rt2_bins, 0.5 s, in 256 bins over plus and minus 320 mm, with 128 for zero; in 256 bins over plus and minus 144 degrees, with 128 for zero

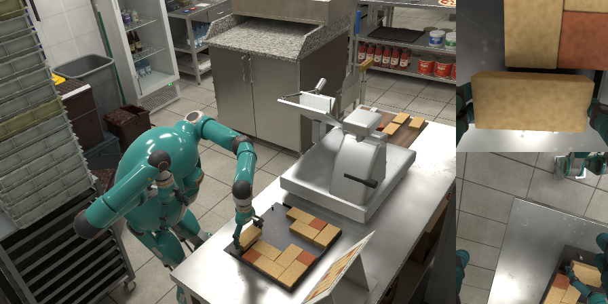R 271 -359 261, 0 0 -100, 0 100 0, 126, tips 0 -75 146, 12 74 147, -12 74 147. L 466 -198 52, -1 0 -100, -37 -93 0, 105, tips 0 61 146, 12 -61 147, -12 -61 147. Base. Camera 918 -1196 1190, -36 75 -56, 92 36 -12

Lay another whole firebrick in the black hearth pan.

0 128 128 128 128 128 128 0 128 128 128 128 128 128 128 128 128 130 127 119 128 128 128 69 128 140 128 128 118 128 128 118 128 128 128 128
